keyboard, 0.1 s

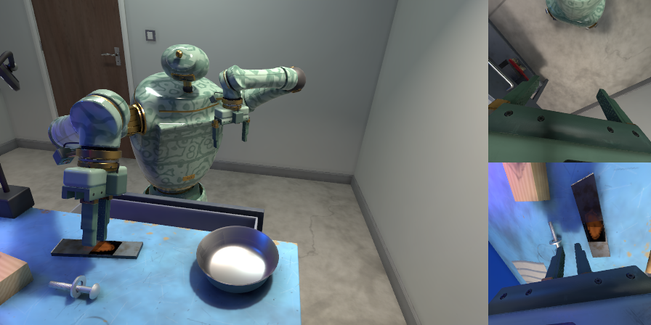R -241 345 390, -3 92 -39, 12 39 91, 20. L -27 368 931, 0 100 0, 79 0 61, 110. Camera 1313, 2 43 90, 100 -5 0

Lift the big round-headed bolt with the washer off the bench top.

R> a8 f4 s11
